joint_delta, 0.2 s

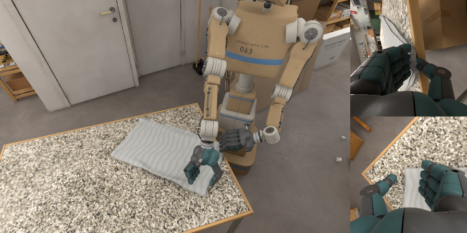R joints 73 3 11 12 -54 109, 802 -92 118, 41 8 -91, -10 -99 -13, 65, tips 0 -47 181, 43 44 184, 14 44 184, -14 44 184, -43 44 184. L joints 15 -3 76 57 -75 -79, 520 -40 40, 18 -86 -49, -14 47 -87, 7, tips 0 29 179, 43 -4 183, 14 -4 183, -14 -4 183, -43 -4 183. Torso joints 547. Camera 1260 -39 1049, -63 -25 -74, -35 94 -3

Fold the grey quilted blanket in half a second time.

R413484637455470523501t500499500i500500500m500500500r500500500l500500500 L495501506517503488493t500492498i500501500m500501500r500501500l500501500
